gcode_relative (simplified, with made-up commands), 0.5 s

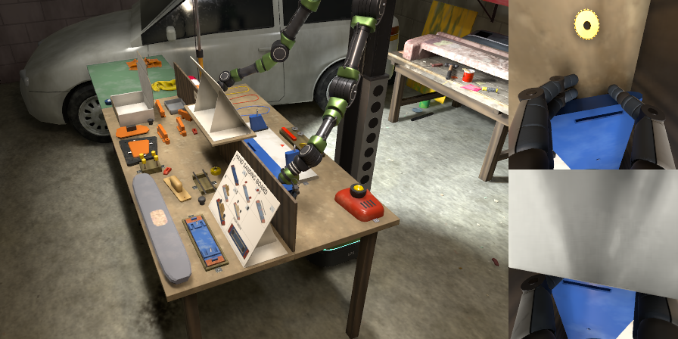R 603 -409 22, 14 12 -98, -97 -18 -16, 43, tips 0 -30 145, 12 30 147, -12 30 146. L 594 457 22, 15 -12 -98, 97 -16 16, 43, tips 0 30 146, 12 -30 146, -12 -30 147. Base. Camera 1305 1804 1154, -33 -77 -54, -92 40 -1

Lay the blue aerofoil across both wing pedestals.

T1 G91 G1 X0.6 Y3.5 Z0.3 A0.0 B0.0 C0.0 S45.3
T1 M100 (thumb) 0.0 -2.5 0.6
T2 G91 G1 X-0.1 Y-5.0 Z0.0 A0.1 B0.1 C-0.2 S45.5
T2 M100 (thumb) 0.0 1.9 -0.2
T2 M100 (middle) 0.0 0.9 -0.1
